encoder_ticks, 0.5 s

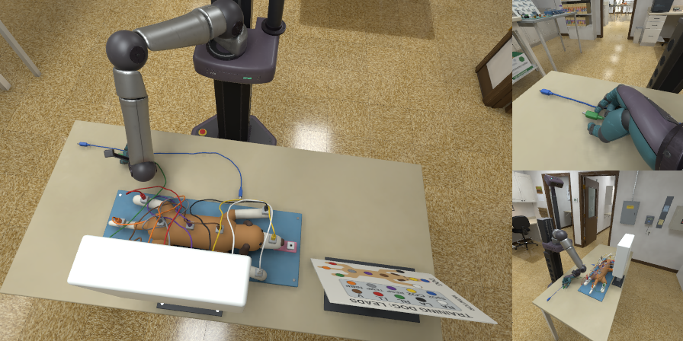R joints 37 75 22 80 111 -79 34, 410 -331 14, 1 -62 -79, -100 -2 0, 11, tips 16 28 124, 15 66 125, 7 43 74, -10 40 66, -21 39 60. Torso joints 756. Base. Camera 920 159 1079, -44 0 -90, -12 99 5
2470,2901,2293,2957,3317,1147,2429,11,16,28,124,15,66,125,7,43,74,-10,40,66,-21,39,60,756,0,0,2048

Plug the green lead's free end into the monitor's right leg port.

2471,2905,2292,2955,3317,1147,2428,0,14,36,125,16,57,126,7,44,74,-10,41,65,-21,39,60,756,0,0,2048
